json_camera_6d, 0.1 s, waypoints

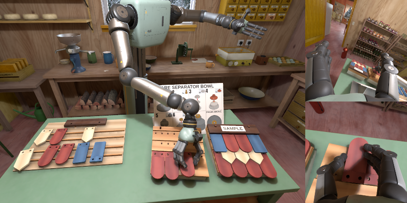R 153 257 646, -5 99 -9, -96 -8 -28, 41, tips 0 -32 145, 23 27 146, 0 27 146, -23 36 147. L 550 -398 838, 20 58 -79, -93 -15 -34, 126, tips 0 76 145, 23 -74 147, 0 -74 147, -23 -74 147. Base. Camera 654, 0 -84 -54
{"right": {"position": [0.153, 0.257, 0.646], "rotation": [0.285, -0.070, -0.956, -0.957, -0.077, -0.280], "gripper": 0.041, "thumb": [0.000, -0.032, 0.145], "index": [0.023, 0.027, 0.146], "middle": [0.000, 0.027, 0.146], "ring": [-0.023, 0.036, 0.147]}, "left": {"position": [0.550, -0.398, 0.838], "rotation": [0.314, -0.799, -0.513, -0.928, -0.145, -0.342], "gripper": 0.126, "thumb": [0.000, 0.076, 0.145], "index": [0.023, -0.074, 0.147], "middle": [0.000, -0.074, 0.147], "ring": [-0.023, -0.074, 0.147]}, "base": [0.000, 0.000, 0.000]}

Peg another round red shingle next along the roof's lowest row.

{"right": {"position": [0.153, 0.262, 0.652], "rotation": [0.287, -0.074, -0.955, -0.956, -0.080, -0.281], "gripper": 0.039, "thumb": [0.000, -0.028, 0.145], "index": [0.023, 0.028, 0.146], "middle": [0.000, 0.028, 0.146], "ring": [-0.023, 0.028, 0.146]}, "left": {"position": [0.550, -0.397, 0.837], "rotation": [0.313, -0.799, -0.513, -0.929, -0.144, -0.342], "gripper": 0.126, "thumb": [0.000, 0.076, 0.145], "index": [0.023, -0.074, 0.147], "middle": [0.000, -0.074, 0.147], "ring": [-0.023, -0.074, 0.147]}, "base": [-0.001, -0.001, 0.000]}
